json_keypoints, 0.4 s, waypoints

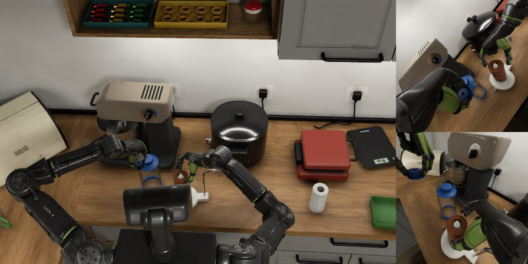R 507 14 166, -24 44 -86, 87 49 0, 72, tips 15 4 125, 23 92 126, 6 90 125, -10 40 66, -21 39 60. L 480 174 265, 0 0 -100, -93 37 0, 26, tips 15 -26 124, 24 -64 125, 7 -68 126, -10 -43 56, -22 -42 51. Camera -603 -194 1637, 67 9 -74, 8 -100 -4
{"right": {"points": [536.1, -38.5, 270.0, 466.7, -8.2, 166.2, 547.3, 36.6, 166.3], "thumb": [15.4, 4.0, 124.6], "index": [23.4, 92.1, 125.9], "middle": [6.3, 90.3, 125.3], "ring": [-9.7, 40.0, 66.1], "little": [-21.2, 39.1, 59.6]}, "left": {"points": [480.1, 173.9, 385.1, 458.7, 181.9, 265.1, 501.1, 165.1, 265.0], "thumb": [14.5, -25.9, 124.3], "index": [23.7, -64.5, 124.8], "middle": [6.5, -68.4, 126.0], "ring": [-10.3, -43.2, 56.0], "little": [-21.9, -41.8, 51.0]}}

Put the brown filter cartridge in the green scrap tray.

{"right": {"points": [530.6, -30.4, 251.5, 461.1, 1.2, 147.8, 543.1, 46.1, 148.7], "thumb": [15.3, 2.1, 124.6], "index": [23.4, 91.1, 125.9], "middle": [6.4, 91.0, 125.4], "ring": [-9.8, 39.9, 66.0], "little": [-21.0, 39.0, 59.6]}, "left": {"points": [480.6, 174.7, 385.2, 465.8, 179.9, 265.2, 495.1, 168.3, 265.2], "thumb": [16.6, -43.5, 119.4], "index": [22.7, -57.6, 123.0], "middle": [5.7, -56.3, 120.9], "ring": [-10.4, -43.5, 55.8], "little": [-21.3, -40.8, 51.8]}}
